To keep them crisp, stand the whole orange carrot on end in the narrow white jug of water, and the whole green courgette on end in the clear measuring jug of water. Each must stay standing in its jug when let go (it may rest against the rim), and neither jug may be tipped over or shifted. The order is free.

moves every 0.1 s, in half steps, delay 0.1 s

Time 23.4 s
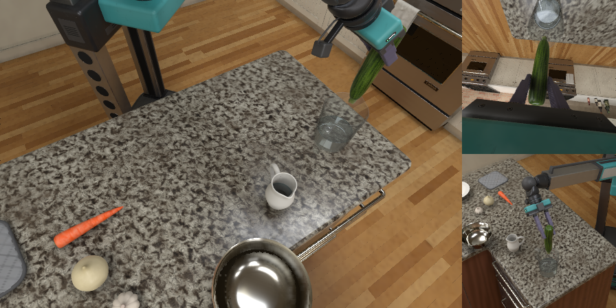C557 R585596375565569531456501590042e526554373

R498544499
R498564499
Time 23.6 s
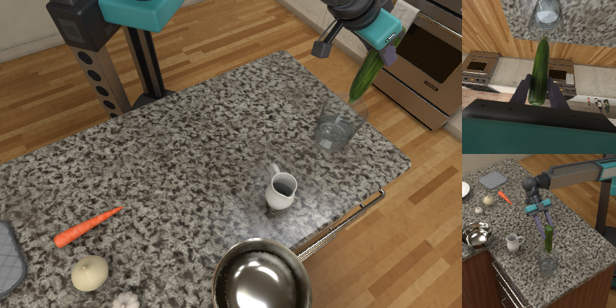C557 R585599375565569531456501590042e526558373

R497576497
R495582496499500502500
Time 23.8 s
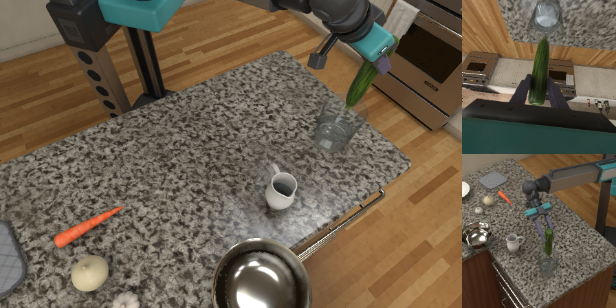C557 R584607375565569531456501590042e525565373

R495584496
R496582499
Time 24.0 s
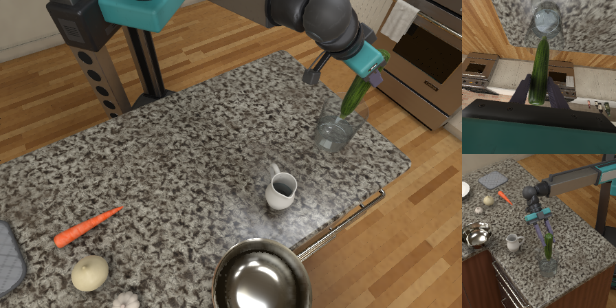C557 R584616374565570531456501590042e525573373

R498580499
R498568499
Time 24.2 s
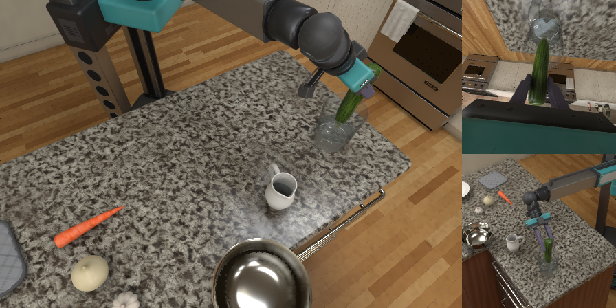C557 R584622374565570531456501590042e525577373

R500554500
R499540502
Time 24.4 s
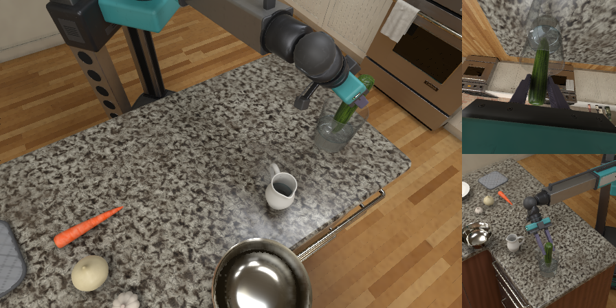C557 R584632374565570531456500590042e525587373

R500528500498498499500
R500518500
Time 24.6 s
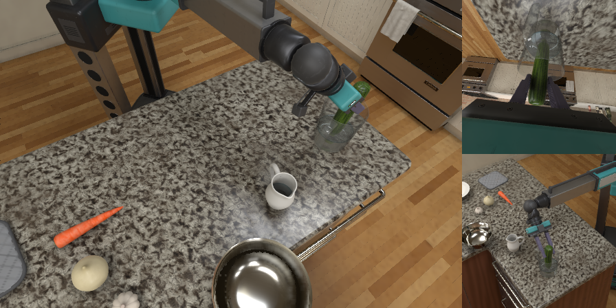C557 R584636374565570531456501590042e525589374

R500510500500500500500
hold
